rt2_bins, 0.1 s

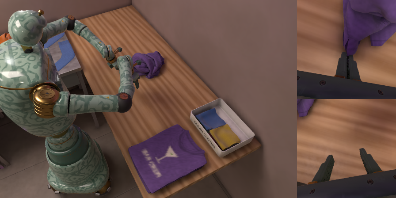R 510 -32 928, 18 9 -98, 49 -87 1, 60. L 518 225 835, 34 5 -94, 14 -99 0, 2. Base. Camera 174 -992 1984, 27 59 -77, 89 -45 -3

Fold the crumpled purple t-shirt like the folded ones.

0 124 126 129 128 128 131 115 118 126 129 128 127 127 255 128 128 128
